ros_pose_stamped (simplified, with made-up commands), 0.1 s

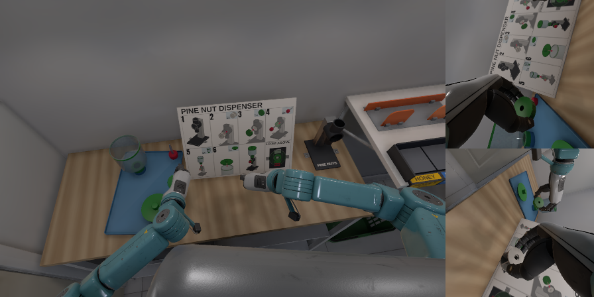R 428 -90 132, 45 -26 -85, 29 95 -13, 36, tips 15 21 124, 21 71 125, 4 71 125. L 466 179 122, 47 34 -82, -85 42 -31, 44, tips 15 -16 124, 21 -75 125, 4 -75 125. Base. Camera 111 47 836, 55 -4 -84, -12 -99 -3
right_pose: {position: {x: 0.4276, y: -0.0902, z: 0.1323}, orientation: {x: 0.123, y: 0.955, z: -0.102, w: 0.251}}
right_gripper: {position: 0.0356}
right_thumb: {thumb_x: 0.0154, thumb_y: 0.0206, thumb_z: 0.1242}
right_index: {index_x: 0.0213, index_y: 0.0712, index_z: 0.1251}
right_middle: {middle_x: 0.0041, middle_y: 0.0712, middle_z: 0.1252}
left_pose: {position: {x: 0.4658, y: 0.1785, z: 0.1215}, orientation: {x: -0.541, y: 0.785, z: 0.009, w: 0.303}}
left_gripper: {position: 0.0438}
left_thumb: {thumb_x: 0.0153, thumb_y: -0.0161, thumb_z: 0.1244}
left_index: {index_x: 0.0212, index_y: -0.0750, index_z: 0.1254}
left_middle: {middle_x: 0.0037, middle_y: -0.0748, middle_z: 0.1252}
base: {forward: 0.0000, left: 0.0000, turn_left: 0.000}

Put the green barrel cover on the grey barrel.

right_pose: {position: {x: 0.4273, y: -0.0906, z: 0.1323}, orientation: {x: 0.123, y: 0.955, z: -0.102, w: 0.251}}
right_gripper: {position: 0.0207}
right_thumb: {thumb_x: 0.0165, thumb_y: 0.0398, thumb_z: 0.1200}
right_index: {index_x: 0.0203, index_y: 0.0600, index_z: 0.1230}
right_middle: {middle_x: 0.0046, middle_y: 0.0637, middle_z: 0.1231}
left_pose: {position: {x: 0.4655, y: 0.1780, z: 0.1219}, orientation: {x: -0.540, y: 0.785, z: 0.009, w: 0.303}}
left_gripper: {position: 0.0290}
left_thumb: {thumb_x: 0.0173, thumb_y: -0.0454, thumb_z: 0.1173}
left_index: {index_x: 0.0205, index_y: -0.0554, index_z: 0.1204}
left_middle: {middle_x: 0.0041, middle_y: -0.0637, middle_z: 0.1222}
base: {forward: 0.0124, left: -0.0401, turn_left: -0.117}
